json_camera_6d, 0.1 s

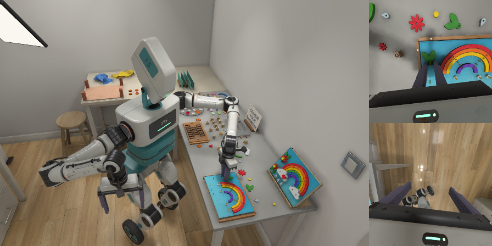R -239 336 940, -2 80 59, -98 9 -15, 128. L 227 303 1328, -2 81 59, 32 56 -76, 21. Base. Camera 1064, 2 -81 -59
{"right": {"position": [-0.239, 0.336, 0.940], "rotation": [0.177, 0.588, -0.790, -0.984, 0.089, -0.154], "gripper": 0.128}, "left": {"position": [0.227, 0.303, 1.328], "rotation": [0.948, -0.172, 0.267, 0.317, 0.561, -0.765], "gripper": 0.021}, "base": [0.000, 0.000, 0.000]}

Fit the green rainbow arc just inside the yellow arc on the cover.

{"right": {"position": [-0.239, 0.336, 0.940], "rotation": [0.177, 0.588, -0.790, -0.984, 0.089, -0.154], "gripper": 0.128}, "left": {"position": [0.227, 0.300, 1.327], "rotation": [0.949, -0.171, 0.266, 0.316, 0.562, -0.765], "gripper": 0.021}, "base": [0.000, 0.000, 0.000]}
